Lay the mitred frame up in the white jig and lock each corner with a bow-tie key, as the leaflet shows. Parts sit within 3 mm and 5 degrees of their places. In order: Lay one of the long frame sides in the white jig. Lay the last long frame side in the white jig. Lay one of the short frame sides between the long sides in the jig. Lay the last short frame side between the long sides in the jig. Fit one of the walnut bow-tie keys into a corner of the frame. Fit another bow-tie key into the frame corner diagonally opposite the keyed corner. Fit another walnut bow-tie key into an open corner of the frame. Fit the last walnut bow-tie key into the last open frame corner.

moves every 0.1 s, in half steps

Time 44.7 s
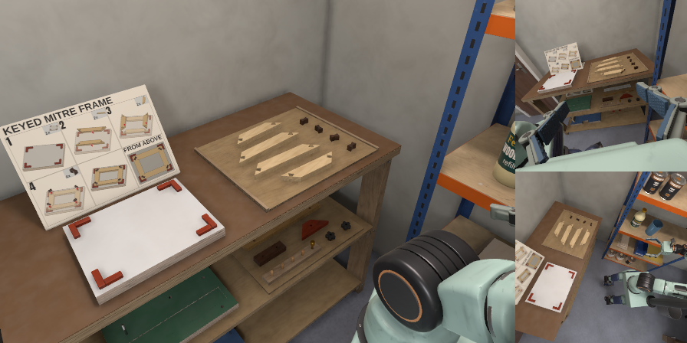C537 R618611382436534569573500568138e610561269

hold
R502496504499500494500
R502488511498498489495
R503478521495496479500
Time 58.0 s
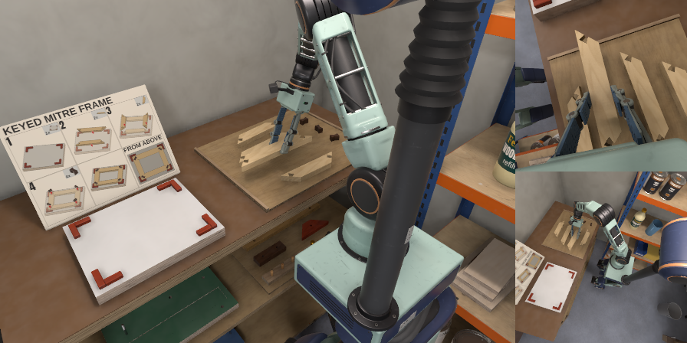C537 R513656498468592479441498580044e535544439

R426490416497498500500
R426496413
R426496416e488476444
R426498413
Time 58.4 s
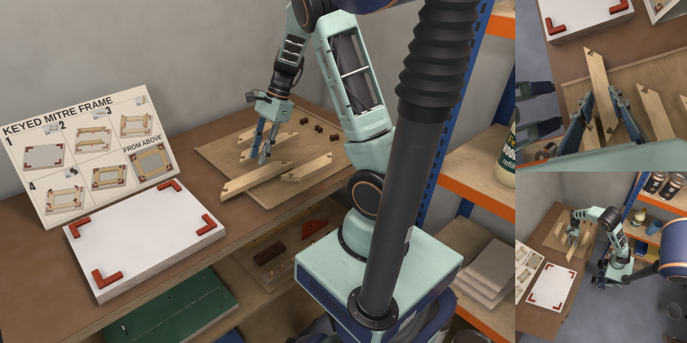C537 R497655480468592478440499580035e533537426

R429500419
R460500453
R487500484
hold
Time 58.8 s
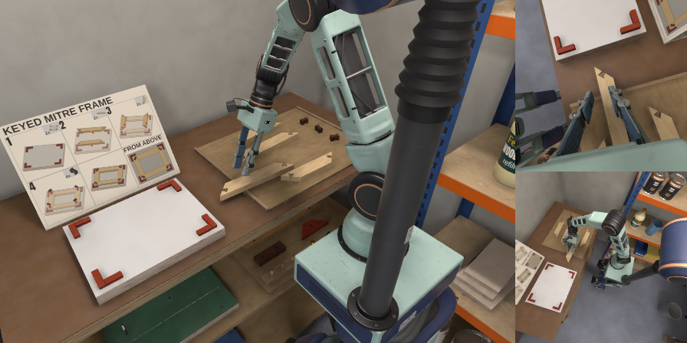C537 R487655468468592478440499580035e532535419

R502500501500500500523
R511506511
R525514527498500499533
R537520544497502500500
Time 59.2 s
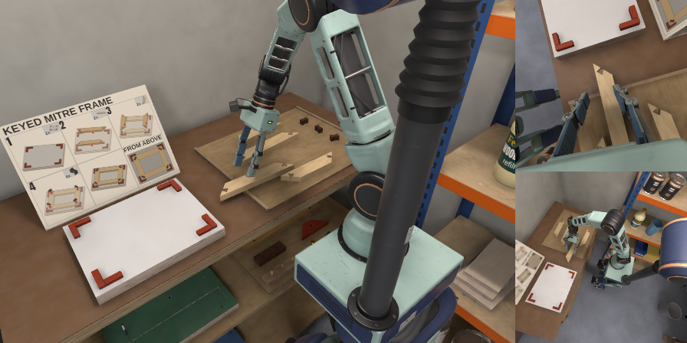C537 R490656471469592477440499580062e531536422

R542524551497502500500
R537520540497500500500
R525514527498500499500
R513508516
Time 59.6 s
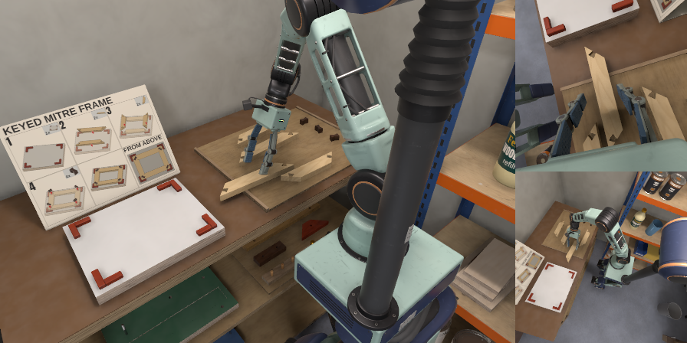C537 R498660480469592476440501580071e530540430

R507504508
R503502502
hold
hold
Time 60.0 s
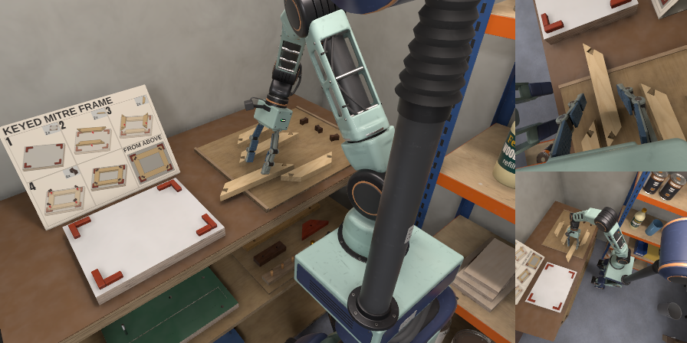C537 R499661481469592476441501580071e530540431

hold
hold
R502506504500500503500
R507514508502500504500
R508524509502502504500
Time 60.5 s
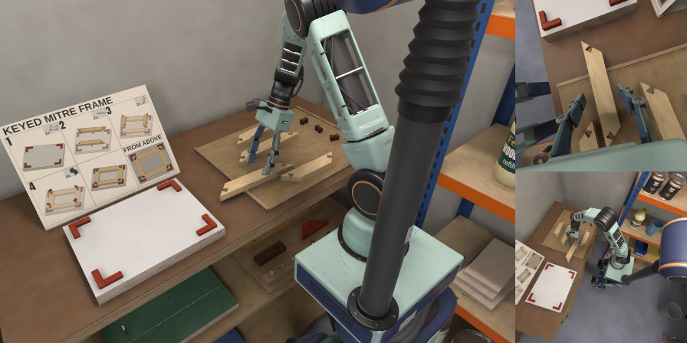C537 R499663482467592477441499581071e530541432

R505532507502502504492
R502538504
R502538501500500500484
R500526500
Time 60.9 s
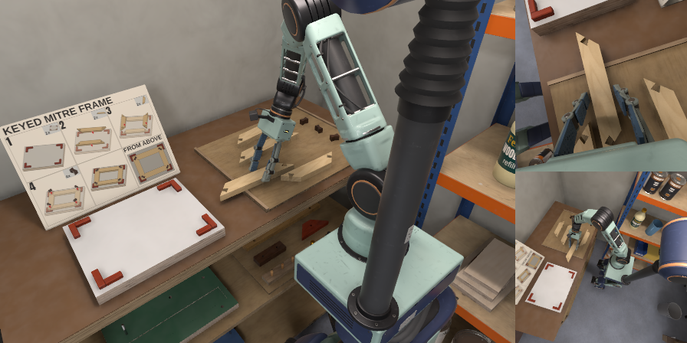C537 R500671482466591477441498581055e529544436

R500514500
hold
hold
R500500500502500501481
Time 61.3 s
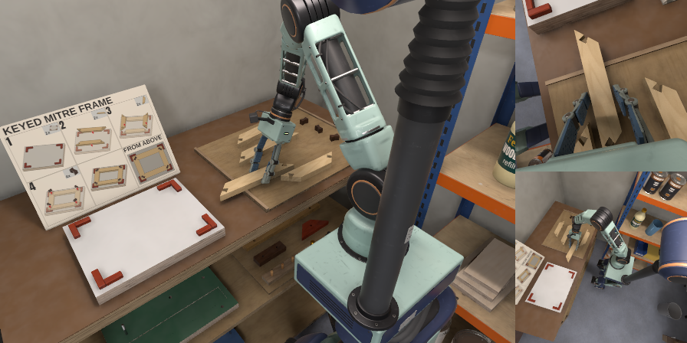C537 R500672483466591477441498581053e529545437

hold
hold
hold
hold
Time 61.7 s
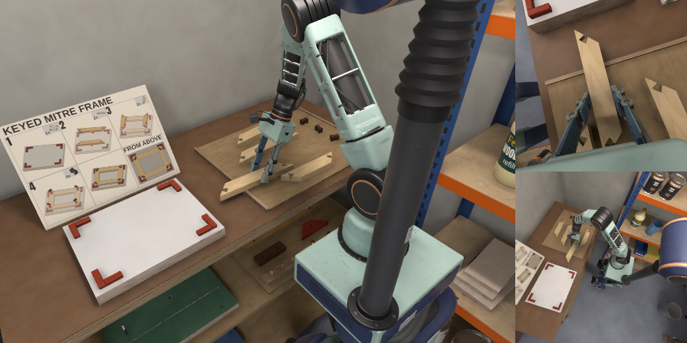C537 R500672483466591478441497581044e529545437

hold
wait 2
R500480500
R500456500
R493430492
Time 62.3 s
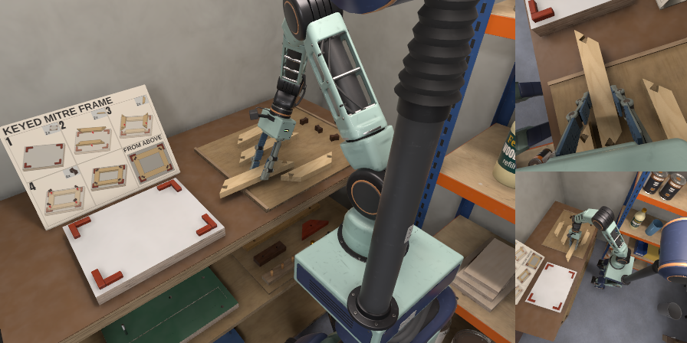C537 R500667483466591478441497581044e530543435

R485420480
R464432459498498499500
R444454438
R433472424
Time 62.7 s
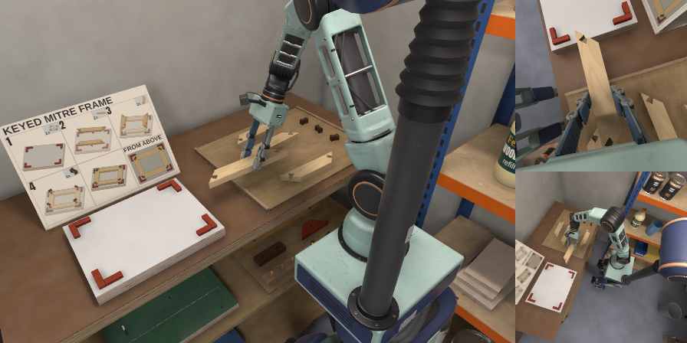C537 R493653474466591478441498581044e534535423

R432486421
R431496420500498500500
R431500423
R431502420
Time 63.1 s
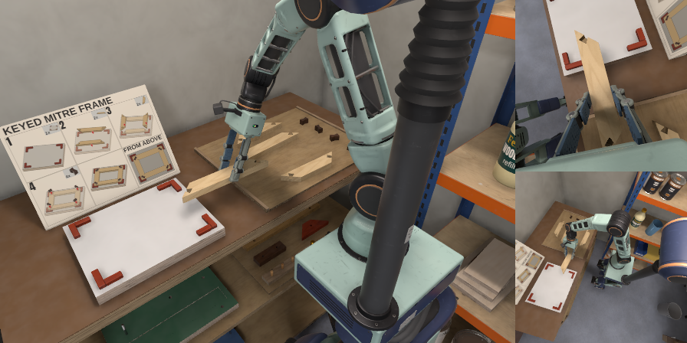C537 R477652457467592478440498580044e534532413

R432502421
R431504420500498500500e482500468
R429504422
R428504420
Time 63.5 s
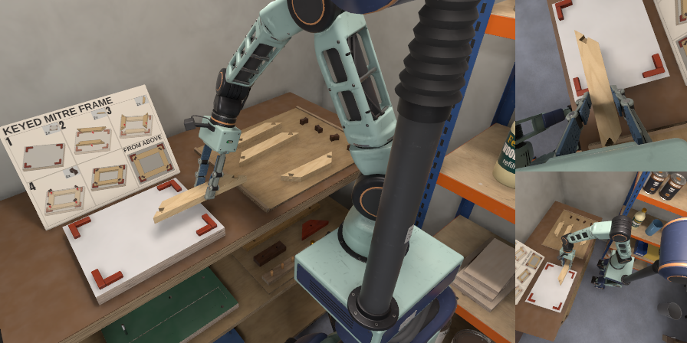C537 R462653439468592477440498580044e531532406

R432504421
R434506422499498502500
R431508423
R438514431500498500500
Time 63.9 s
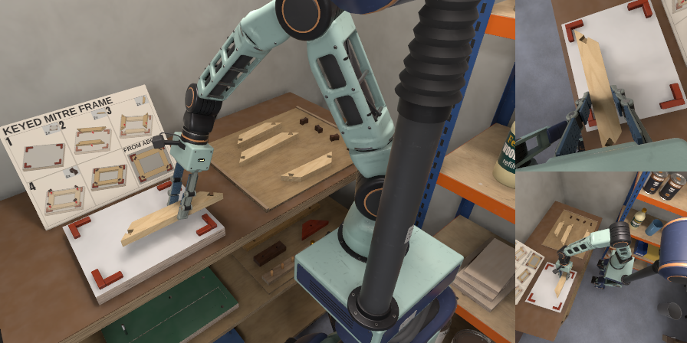C537 R449654424468592477439499579044e525533402

R450518440
R467518464
R484516482
R495510493
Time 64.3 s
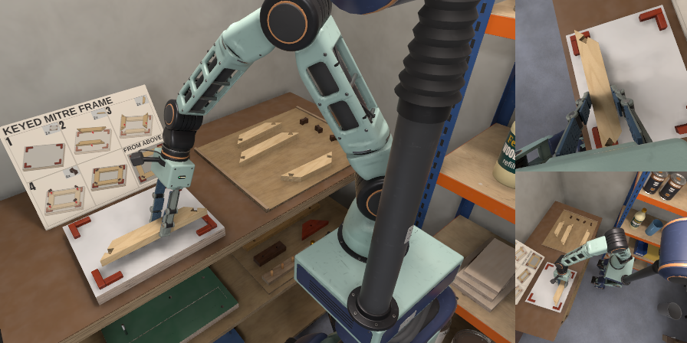C537 R439658413468592477439499579044e520536399

R498506499
hold
R500500500
hold
hold
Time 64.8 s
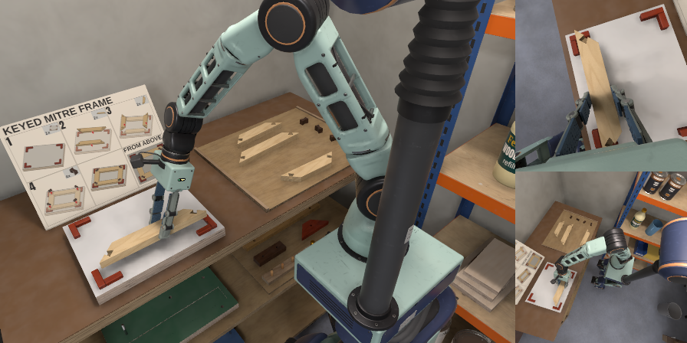C537 R439659413468592477439499579044e519536400

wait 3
R500502497
R501506496
R501508496
R501508496
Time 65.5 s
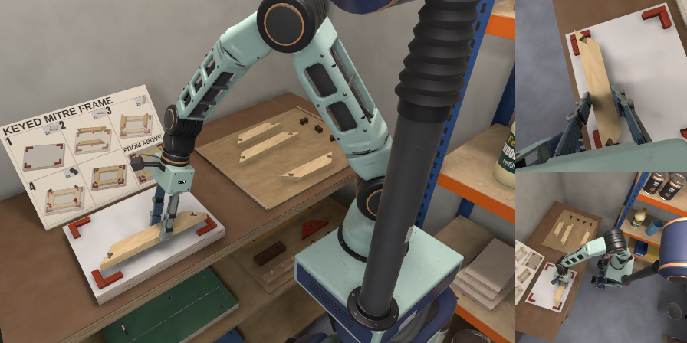C537 R439661412468592477439499579044e519536400

R502508494501500498500
R501508493
R501508493
R502510494
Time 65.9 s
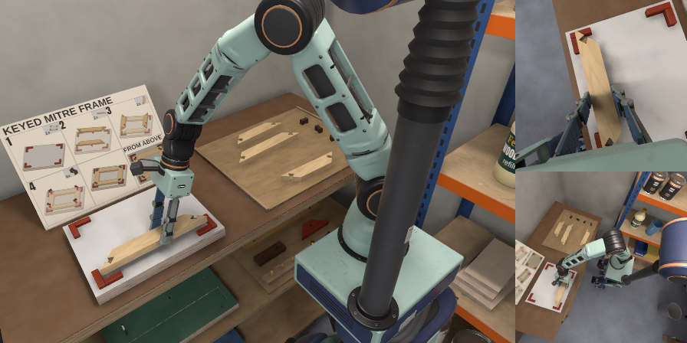C537 R439663411469592477438499579044e518537399

R502510497
R500510500
R501510498
R502510497
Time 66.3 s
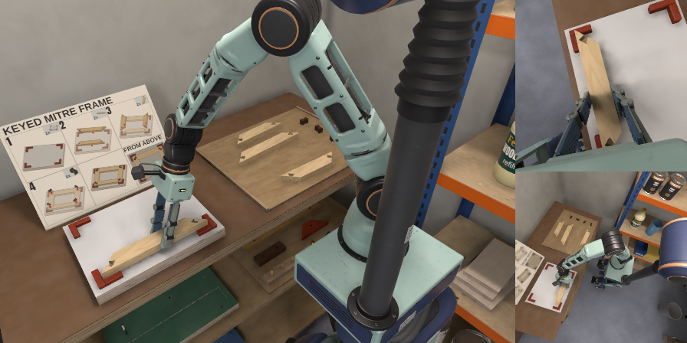C537 R439665410469592477439499579044e517538400

R504508498
R501508498498500499500
R501506498
hold
hold
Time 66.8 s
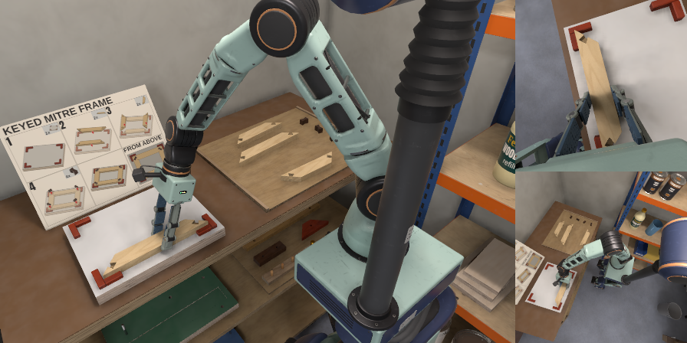C537 R439667410469592477438499579044e516538400

R500500500500500500500
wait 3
R500500500500500500516
hold
hold
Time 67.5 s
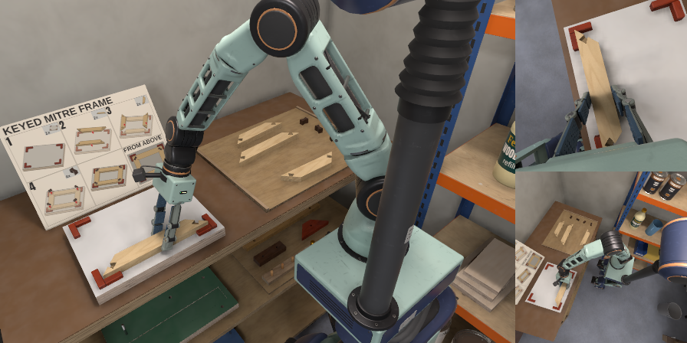C537 R440667410469592477438499579052e516538400

hold
R500496500
R500478500
R503458505
